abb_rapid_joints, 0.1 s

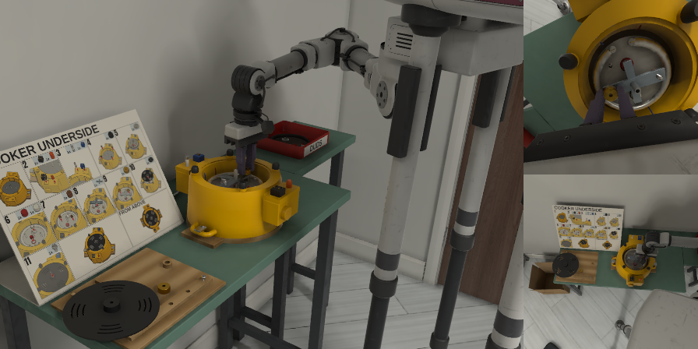R joints 30 95 -93 132 -88 84 -88, 533 208 888, 0 0 -100, -15 99 0, 23. Torso joints 635. Base. Camera -461 1044 1447, 68 -61 -41, -65 -76 4
MoveAbsJ [30.4,94.9,-93.0,131.6,-88.2,84.3,-87.6], vmax, fine, tool0;
g_MoveTo 23.0;
Set_torso [635.5];
Set_base [0.0,0.0,0.0];

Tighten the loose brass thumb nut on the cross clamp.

MoveAbsJ [30.1,95.9,-93.5,131.5,-87.8,83.8,-56.5], vmax, fine, tool0;
g_MoveTo 0.3;
Set_base [-0.1,-0.2,0.0];
